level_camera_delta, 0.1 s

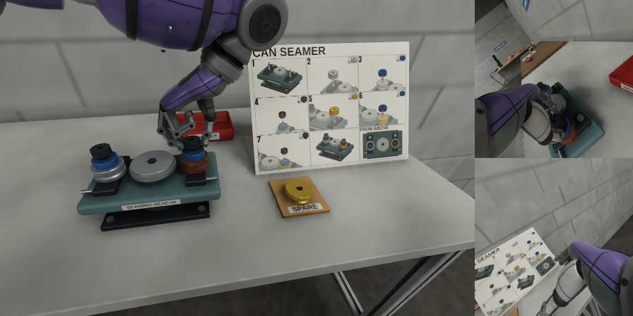R 394 115 187, -64 56 53, 66 4 75, 96, tips 15 -12 123, 21 106 124, 4 106 125, -13 107 122. L -85 206 340, -1 100 0, 100 1 5, 27, tips 16 -25 125, 24 -68 126, 6 -67 126, -10 -42 56. Base. Camera 343, 0 59 81, 100 0 0

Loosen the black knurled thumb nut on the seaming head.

R500500500 L500500499499557499503t499502500i500497500m500499500r500500500 B500500500
